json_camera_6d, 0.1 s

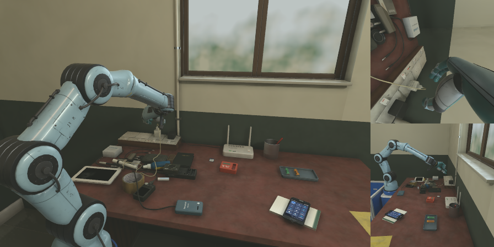R -160 -10 1260, 21 33 92, -96 -9 25, 58, tips 18 17 148, 28 94 149, 8 93 149, -12 48 79, -25 46 71. Camera 565, 0 -95 -33
{"arm": {"position": [-0.160, -0.010, 1.260], "rotation": [-0.169, 0.940, -0.295, -0.963, -0.093, 0.253], "gripper": 0.058, "thumb": [0.018, 0.017, 0.148], "index": [0.028, 0.094, 0.149], "middle": [0.008, 0.093, 0.149], "ring": [-0.012, 0.048, 0.079], "little": [-0.025, 0.046, 0.071]}}

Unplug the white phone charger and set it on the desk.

{"arm": {"position": [-0.174, -0.001, 1.301], "rotation": [-0.131, 0.947, -0.293, -0.974, -0.068, 0.217], "gripper": 0.058, "thumb": [0.018, 0.017, 0.148], "index": [0.028, 0.094, 0.149], "middle": [0.008, 0.094, 0.149], "ring": [-0.012, 0.048, 0.078], "little": [-0.025, 0.046, 0.071]}}
